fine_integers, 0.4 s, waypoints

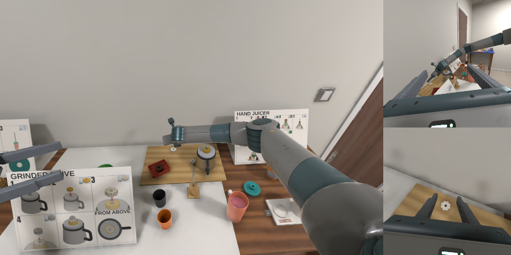R 862 -180 84, 69 -2 -72, -2 -100 0, 62. L 540 198 401, 24 -97 -9, -97 -25 7, 128. Base. Camera 139 -30 726, 75 -28 -59, -35 -94 0
86165,-18038,8375,29063,-298,11699,6204,54027,19838,40093,14906,-10824,12835,12800,0,0,0

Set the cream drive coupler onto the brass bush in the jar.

86107,-18073,5278,29037,-271,11760,6204,54047,19870,40094,14900,-10832,12841,12800,10,15,3
